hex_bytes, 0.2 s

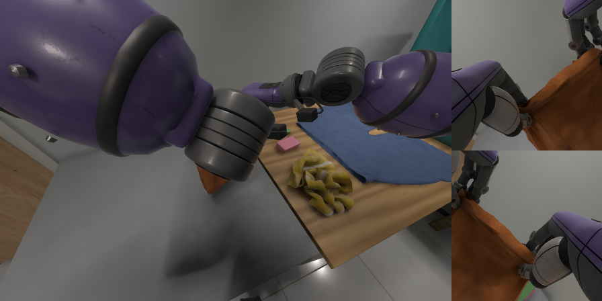R 47 251 345, -26 94 20, -77 -33 55, 1, tips 15 43 122, 23 59 126, 5 58 126, -13 51 122. L -59 247 262, -16 94 29, 43 33 -84, 0, tips 11 -44 122, 18 -57 126, 3 -57 126, -13 -50 122. Base. Head -11 47. Camera 1283, 0 73 68, 100 0 0

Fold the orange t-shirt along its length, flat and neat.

800800800800800800FFF800800800800800800800800800800800800800800800800800800FFF800800800800800800800800800800800800804804805800800
